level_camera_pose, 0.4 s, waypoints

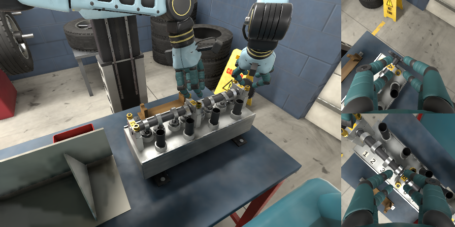R 67 305 447, 27 96 -9, -29 0 -96, 21, tips 19 -18 131, 19 19 131, -19 19 131, -19 -19 131. L 243 302 503, 22 86 46, 90 0 -43, 20, tips 19 18 131, 19 -18 131, -19 -19 131, -19 18 131. Base. Camera 509, 0 66 75, 100 0 0
R517576362527596491471500404021t500500500i500500500m500500500r500500500 L561575376522586546590500457020t500500500i500500500m500500500r500500500 B500500500

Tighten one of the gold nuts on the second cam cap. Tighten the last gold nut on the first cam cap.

R516577366522596519565500424021 L558576376477590538585499553021t500501500i500499500
